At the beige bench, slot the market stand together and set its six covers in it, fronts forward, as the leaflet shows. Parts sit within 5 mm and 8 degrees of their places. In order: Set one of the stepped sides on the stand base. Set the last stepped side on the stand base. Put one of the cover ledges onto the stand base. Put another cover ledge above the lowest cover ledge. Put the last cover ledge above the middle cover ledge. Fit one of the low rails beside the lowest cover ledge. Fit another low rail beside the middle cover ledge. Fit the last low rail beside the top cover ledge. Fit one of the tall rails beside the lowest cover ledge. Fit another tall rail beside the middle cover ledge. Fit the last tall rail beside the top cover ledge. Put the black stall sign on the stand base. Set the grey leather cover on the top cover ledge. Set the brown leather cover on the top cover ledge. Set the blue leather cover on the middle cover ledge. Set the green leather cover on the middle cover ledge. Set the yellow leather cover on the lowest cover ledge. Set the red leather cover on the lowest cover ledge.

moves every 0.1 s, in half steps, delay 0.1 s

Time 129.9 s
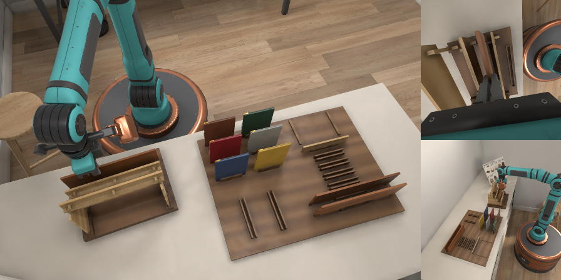C560 R416698339500600500467500595005

R499510508
R499510508
R500510506
R500510504
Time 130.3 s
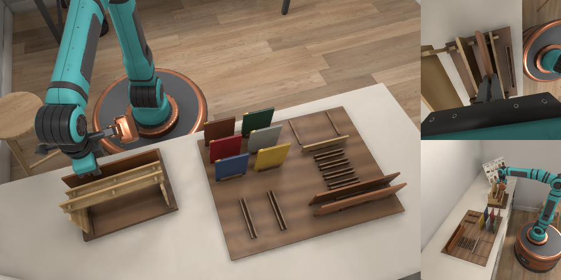C560 R416700339500600500467500595005

R499512502
R499512502
R499512502
R501512503
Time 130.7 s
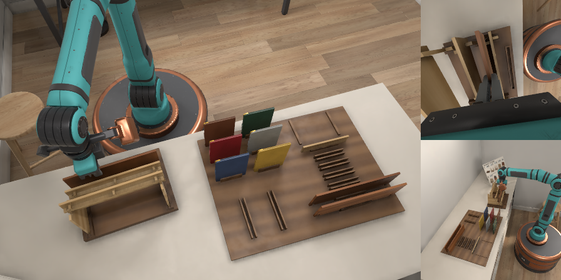C560 R416702340500600500467500595005

R501512503
R501514503
R501514503
R501514503
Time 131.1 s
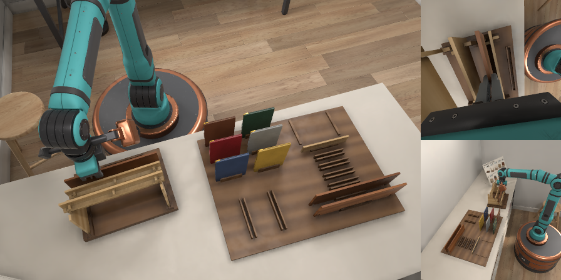C560 R416704340500600500467500595005

R499512502
R499512502
R499512502
R501512503
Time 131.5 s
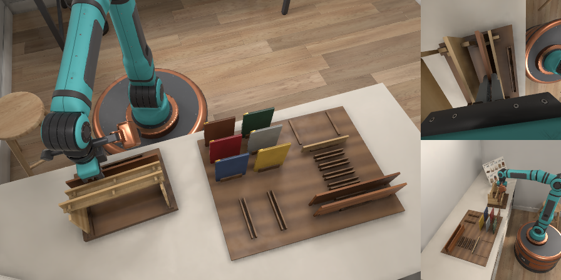C560 R416707340500600500467500595005

hold
hold
hold
hold
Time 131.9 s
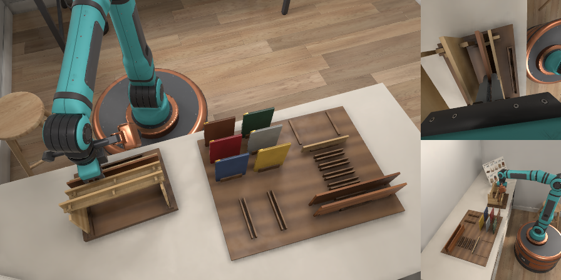C560 R416708340500600500467500595005

R501500503500500500521
hold
hold
hold
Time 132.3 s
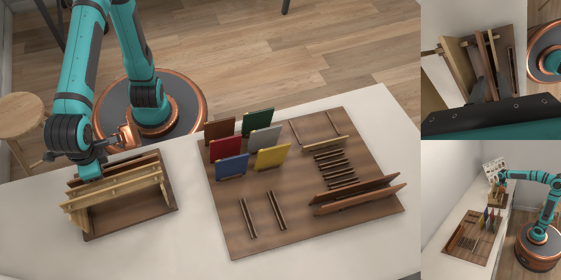C560 R416709340500600500467500595026

R499490502
R499468502
R504440502
R512404503
R528382500
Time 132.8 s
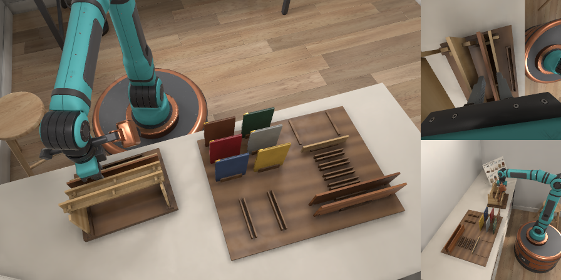C560 R416704340500600500467500595026

R554376500
R583388497
R612410496
R630434494500502500500
